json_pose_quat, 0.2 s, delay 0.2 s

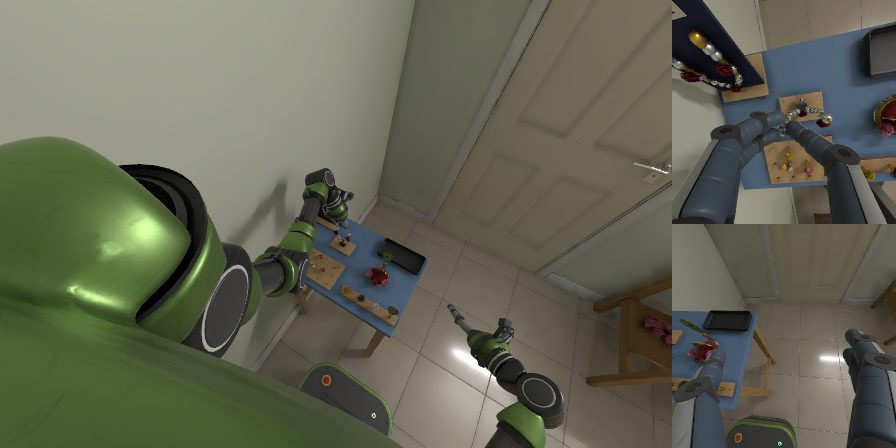R 465 -189 275, 76 11 -64, 14 -99 0, 126, tips 0 -75 146, 12 74 147, -12 74 147. L 600 350 164, 21 6 -97, -25 -96 -12, 3, tips 0 10 146, 12 -8 146, -12 -12 147. Base. Head 32 56. Camera 94 39 1024, 47 30 -83, 54 -84 0
{"right": {"position": [0.465, -0.189, 0.275], "rotation": [0.030, -0.904, -0.066, -0.421], "gripper": 0.126, "thumb": [0.000, -0.075, 0.146], "index": [0.012, 0.074, 0.147], "middle": [-0.012, 0.074, 0.147]}, "left": {"position": [0.600, 0.350, 0.164], "rotation": [0.045, -0.985, 0.133, -0.102], "gripper": 0.003, "thumb": [0.000, 0.010, 0.146], "index": [0.012, -0.008, 0.146], "middle": [-0.012, -0.012, 0.147]}, "base": [0.000, 0.000, 0.000], "head": [0.567, 0.972]}

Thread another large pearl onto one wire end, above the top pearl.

{"left": {"position": [0.600, 0.350, 0.159], "rotation": [0.045, -0.985, 0.133, -0.103], "gripper": 0.000, "thumb": [0.000, 0.008, 0.145], "middle": [-0.012, -0.008, 0.146]}, "head": [0.566, 0.972]}
